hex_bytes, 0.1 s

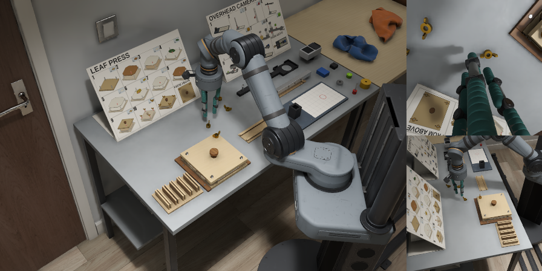R 30 1197 1332, 1 100 1, 48 1 -88, 31. Base. Camera 2057, 1 71 71, 100 -1 0

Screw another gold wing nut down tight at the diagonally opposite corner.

7E582482B80E8115D2C12800800800
